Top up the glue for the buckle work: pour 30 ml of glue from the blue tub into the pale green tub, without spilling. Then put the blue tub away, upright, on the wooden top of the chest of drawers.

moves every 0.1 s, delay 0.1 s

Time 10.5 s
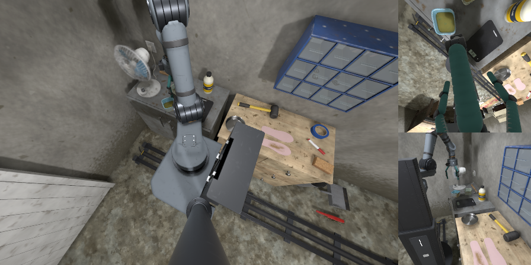C565 R466655399500600501543499590128e480542356

hold
R497506502
R492515505
R485526508500499500500
R480535511
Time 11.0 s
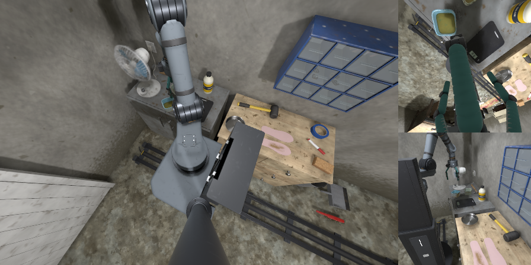C565 R464659400500600501543500590128e478543359

R477540512500499500500
R477541513
R477541513501499500500
R477541513501498500500
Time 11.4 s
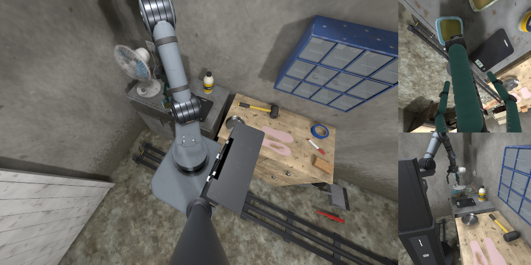C565 R453679406500600500541500591128e465557375

R477540513
R477541513501499501500
R477541513501499501500
R477541513
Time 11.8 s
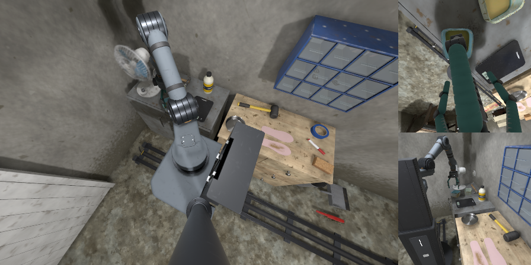C565 R444695410500600499540501592128e458568383

R482532511501499501500
R488520507
R495509504
hold
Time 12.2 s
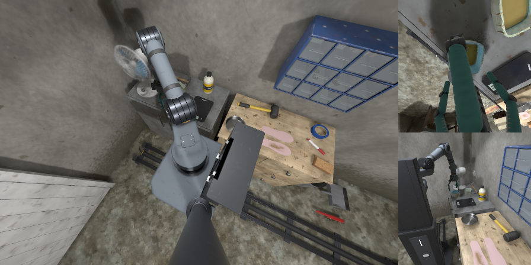C565 R437707414500600499539501592128e451582388

hold
R499501500501499500500
R498508501500498500500
R498516501500497500500
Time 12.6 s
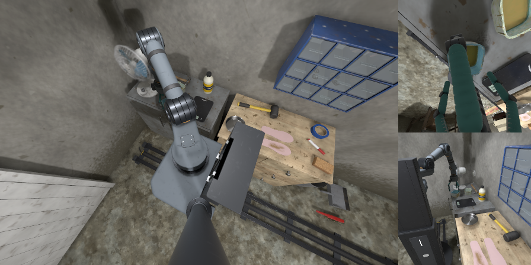C565 R437708414500600500538500593128e451582388

R499520501
R499521501501499500500
R500520500
R500519500
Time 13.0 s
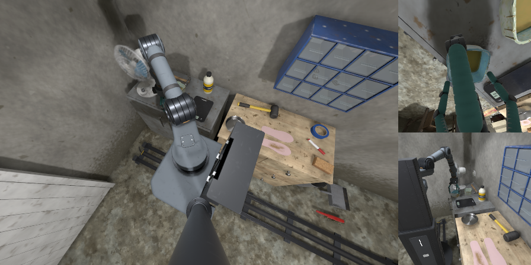C565 R436717415500600500535500594128e449589390

R500515500
R500510500
R500505500
hold
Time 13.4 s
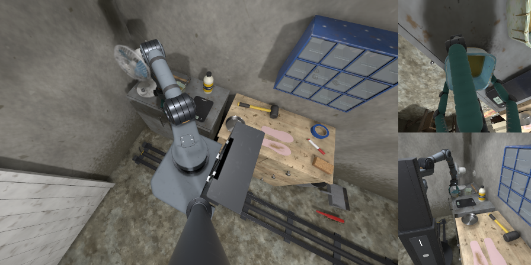C565 R437722414500600500535500594128e448595391

hold
R500499500500500500469
hold
hold
hold
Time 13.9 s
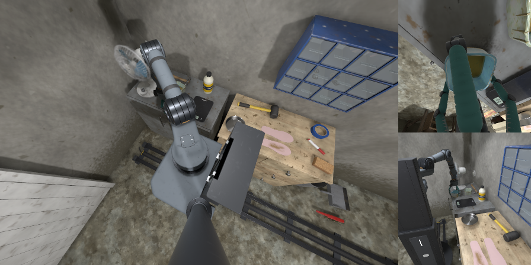C565 R436722415500600501535499594119e448595391

hold
hold
hold
hold
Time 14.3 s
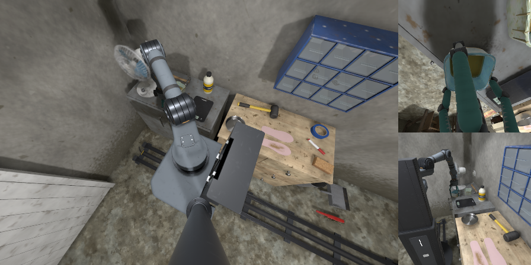C565 R436722415500600501535500594107e448595391

hold
hold
hold
hold
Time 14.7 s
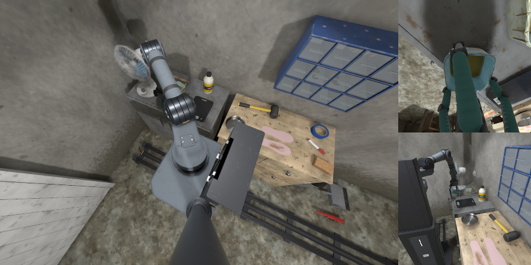C565 R436722415500600501535499594106e448595391

R500493500
R500484500
R500471500
R500462501
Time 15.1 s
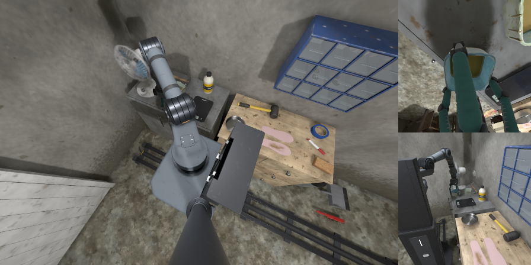C565 R436718414500600501535499593106e449592391

R501463503499504500500
R501471507499509500500
R500483512498513500500
R500493515498515501500
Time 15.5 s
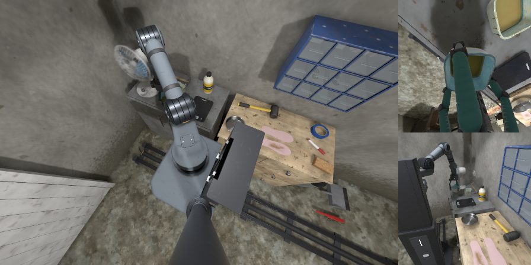C565 R437703417499600500544500590106e451581388

R500498516499517501500
R501498517499517501500
R500498516499516501500
R500498516500516502500
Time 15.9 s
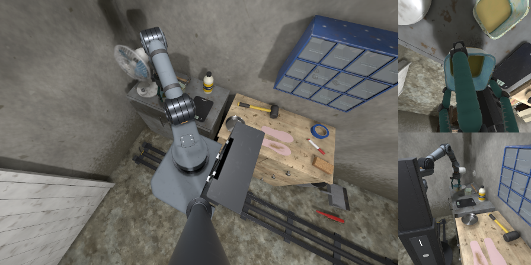C565 R437702424498600497565504576106e453583390

R499498515499516504500
R500497514498516505500
R500497514497515506500
R500497514497515507500
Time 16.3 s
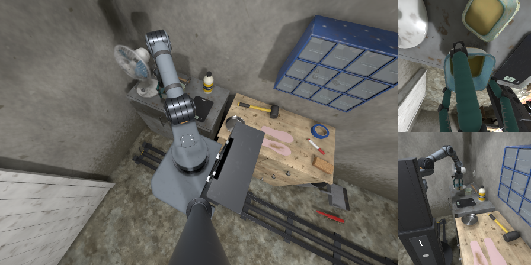C565 R437701430492600495581510558106e457587392

R500496514497515508500
R499497513497515507500
R499497514497515507500
R499497514497515507500
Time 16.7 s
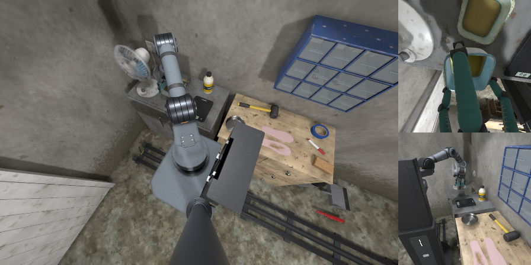C565 R436700436480598493590521538106e463591396

R500496514498515507500
R500497514499515508500
R500497515500515508500
R499497515500515508500
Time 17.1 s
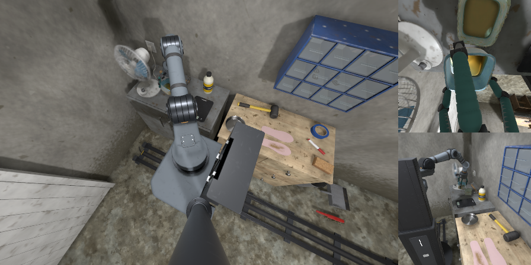C565 R436699442468595496593533516106e469594398

R500497514501516507500
R500497514501516507500
R499496514500515508500
R499496516500514508500
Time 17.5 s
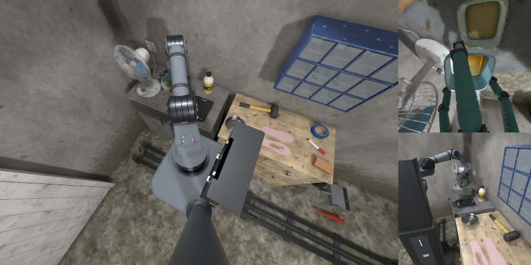C565 R436697448458590505590543494106e473594398

R500497520501514508500
R500498524502515509500
R501498528503515509500
R501498529504513509500
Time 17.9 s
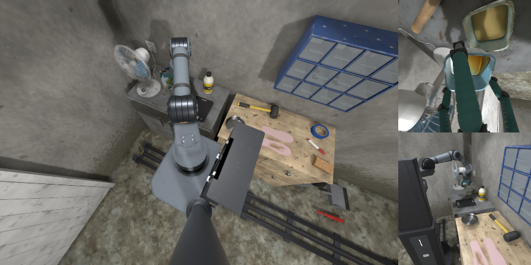C565 R436696457448584517580554475106e477596399

R501499522504509506500
R500499513502505504500
R499499506
hold
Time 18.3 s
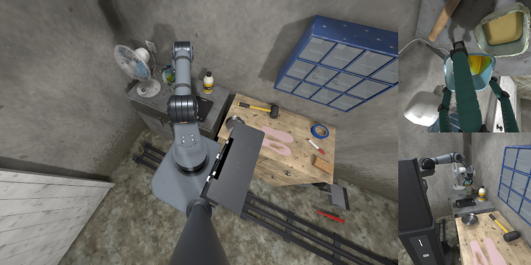C565 R436696465444579526572562468106e480601400

hold
hold
R499498499502501503500
R500497499503502505500
R501497499503501507500
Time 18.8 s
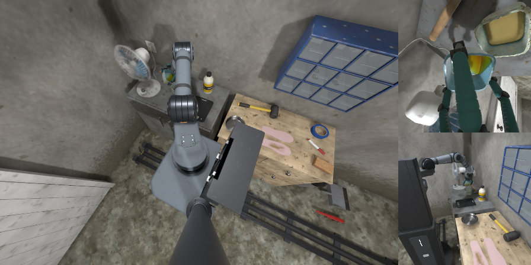C565 R436696466443578527571563469106e480601400

R501497499503500507500
R502498499503500507500
R501498499503500506500
R502499499503500506500e511504501
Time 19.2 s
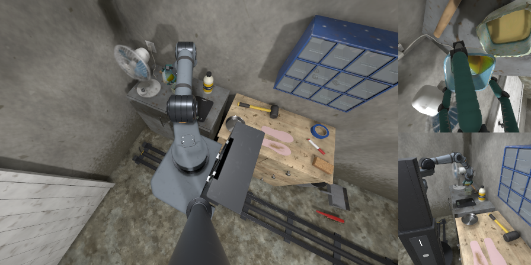C565 R436695465435569531563572472106e485602400

R501498499502500506500
R502498500502500505500
R501498500502500504500
R501499499502500504500
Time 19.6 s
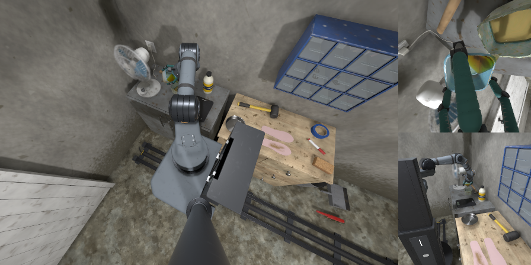C565 R437694465430563534558578475106e488604400

R501499499502500504500
R502500500501500504500
R501499500501500503500
R500499499501500502500
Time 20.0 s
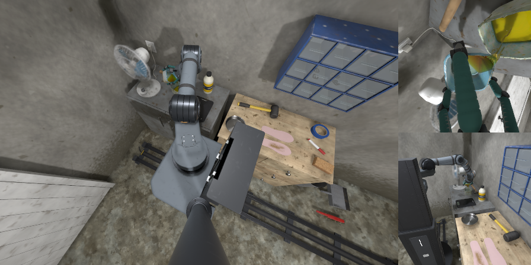C565 R437694465427558535553581476106e490606400

R500500499501500502500
R501500499501500502500
hold
hold
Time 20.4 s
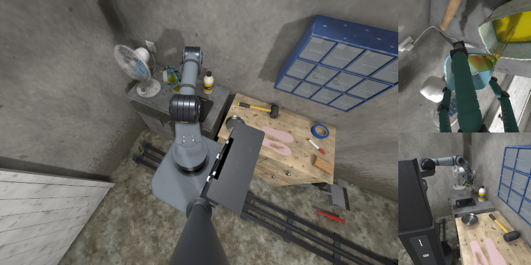C565 R438693465425555536551583478106e491607400

R500500500500500501500
hold
hold
hold
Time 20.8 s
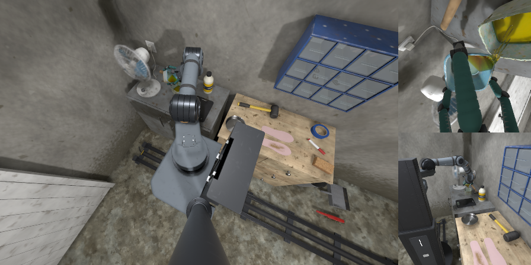C565 R438693465424555536550584478106e491608400

hold
hold
hold
hold
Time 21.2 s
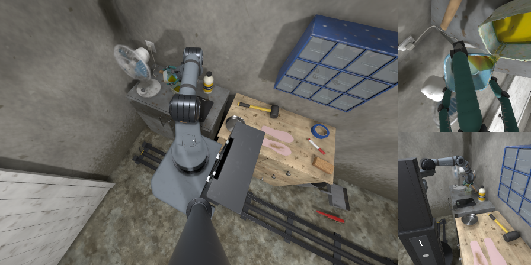C565 R438693465424554536550584478106e491608400

hold
hold
hold
hold
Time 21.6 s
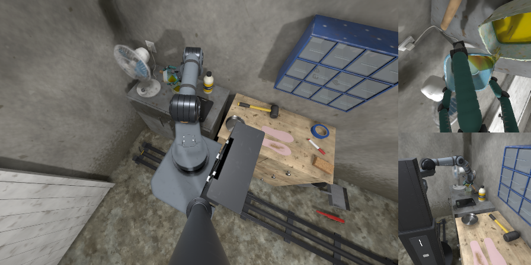C565 R438693465424554536550584478106e491608400

hold
hold
hold
hold
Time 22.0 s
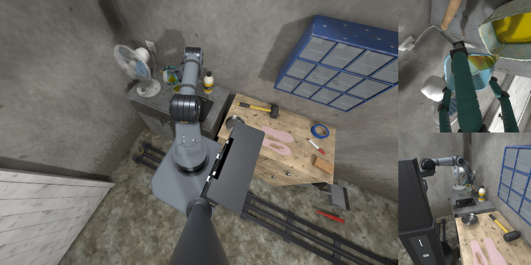C565 R438693465424555536550584478106e491608400

hold
hold
hold
hold
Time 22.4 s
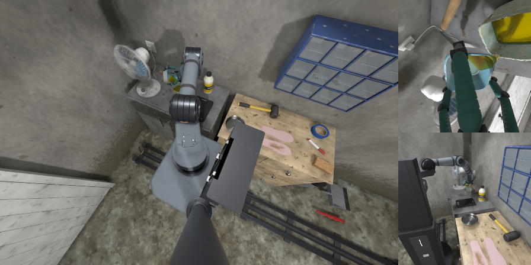C565 R438693465424555536550584478106e491608400

hold
hold
R500500500500500499500
R499500500498500495500
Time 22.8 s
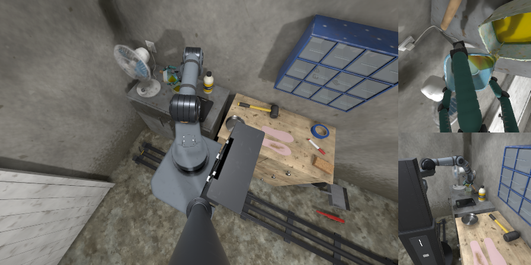C565 R438693465424555536550584478106e491608400

R497501500496500491500
R496502500494500488500
R497503501493500486500
R498503502494500486500
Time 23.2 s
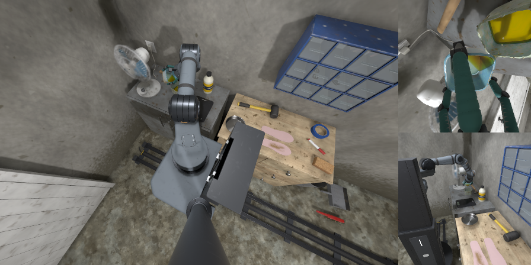C565 R437694465431565533559576473106e487603400

R498503502495500488500
R499502501497500492500
R500501501498500495500
hold
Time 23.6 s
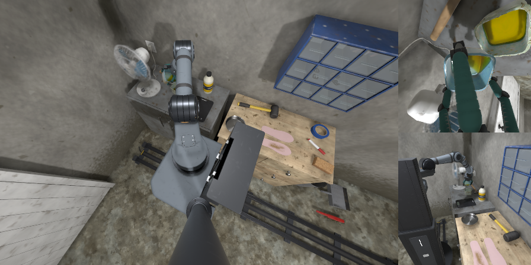C565 R436695465443578528571563468106e481600400

hold
R500500500500500500500
hold
hold
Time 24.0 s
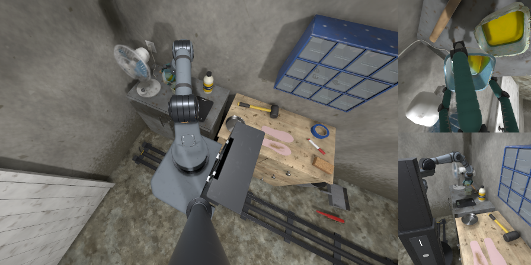C565 R436695466445579527572561467106e480600400

R508499495498501497500
R518499489496501493500
R529499483494502489500
R536499479493503486500
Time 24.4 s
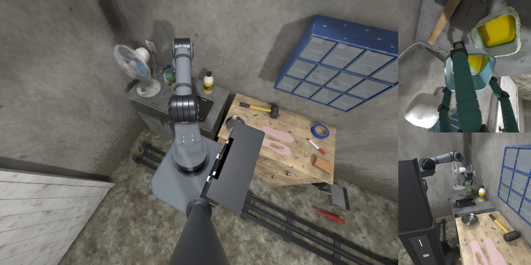C565 R440695463449582525574557465106e480597399

R540499478492503485500
R541499477491503485500
R541501477491503485500
R541502477491503484500
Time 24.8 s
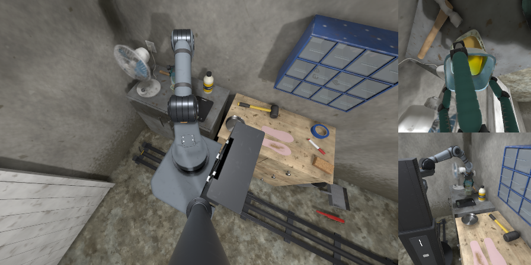C565 R456695455468593518582537456106e482587397

R541503477490503484500
R541502477491504485500
R544503476493504488500
R546503474495504492500
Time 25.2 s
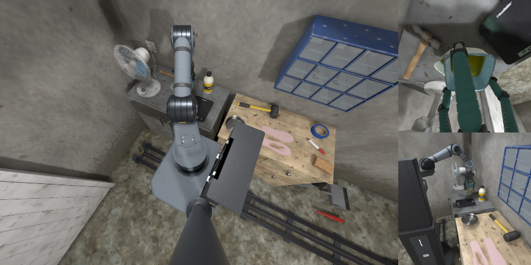C565 R475696444491599506585511448106e483582395

R547502474496504495500
R545502474497504497500
R544502475498504497500
R543503475498504497500
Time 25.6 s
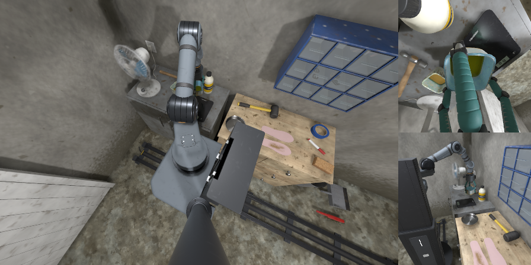C565 R493697434498600502583503444105e491579394

R544502475498504498500
R544502474498504499500
R544502475499505499500
R543503475499504499500
